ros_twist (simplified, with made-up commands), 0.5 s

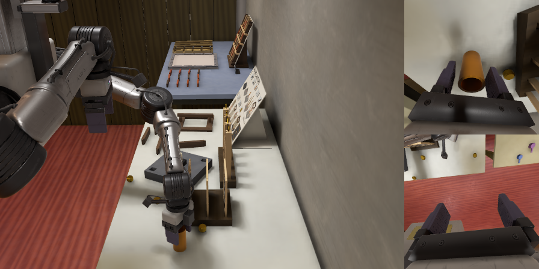R 320 -227 491, 0 0 -100, 9 -100 0, 94. L 475 -129 58, 0 0 -100, 50 87 0, 58. Base. Camera 576 -1031 854, -3 89 -45, 100 2 -2

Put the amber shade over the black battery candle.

right_twist: {linear: {x: 0.000, y: 0.000, z: 0.000}, angular: {x: 0.00, y: 0.00, z: 0.00}}
right_gripper: {position: 0.094}
left_twist: {linear: {x: 0.000, y: 0.000, z: 0.000}, angular: {x: 0.00, y: 0.00, z: 0.00}}
left_gripper: {position: 0.030}
cmd_vel: {linear: {x: 0.000, y: 0.000}, angular: {z: 0.000}}
